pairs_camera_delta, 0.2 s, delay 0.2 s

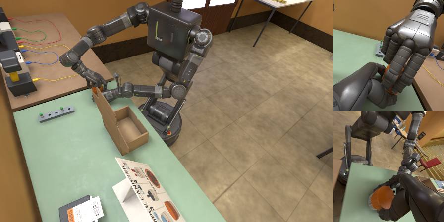R -430 -148 1060, -12 66 74, 99 5 12, 68, tips 15 5 124, 24 88 125, 6 88 126, -9 40 66, -21 39 60. L -436 -106 1105, -66 -10 74, 68 -49 54, 51, tips 15 -14 124, 24 -80 125, 6 -80 125, -10 -43 56, -22 -41 51. Base. Camera 1648, 14 -64 -76

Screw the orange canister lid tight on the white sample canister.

R: position x=-1 y=-1 z=+0 rotation rx=+0.5 ry=-3.2 rz=-2.9 grip=-1 thumb thumb_x=+0 thumb_y=-1 thumb_z=+0 index index_x=+0 index_y=+0 index_z=+0 middle middle_x=+0 middle_y=+0 middle_z=+0 ring ring_x=+0 ring_y=+0 ring_z=-1 little little_x=+1 little_y=+0 little_z=+0 | L: position x=+0 y=+0 z=+0 grip=-15 thumb thumb_x=+2 thumb_y=-26 thumb_z=-5 index index_x=-1 index_y=+14 index_z=-2 middle middle_x=+0 middle_y=+14 middle_z=-3 ring ring_x=+0 ring_y=+0 ring_z=+0 little little_x=+0 little_y=+0 little_z=+0 | base forward=+0 left=+0 turn_left=+0.0
